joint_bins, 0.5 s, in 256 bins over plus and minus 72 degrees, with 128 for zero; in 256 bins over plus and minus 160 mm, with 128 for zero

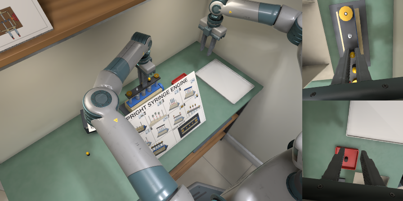R joints 108 38 -110 74 -74 85 -68, 718 -325 220, 0 1 -100, -98 -18 0, 38. L joints 98 13 -101 68 -79 85 -25, 720 51 173, 1 0 -100, 98 19 1, 12. Torso joints 685. Base. Camera 138 333 977, 49 -27 -83, -49 -87 0

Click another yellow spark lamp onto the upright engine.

128 128 128 128 128 128 128 76 129 128 129 128 129 129 128 1 128 128 128 128
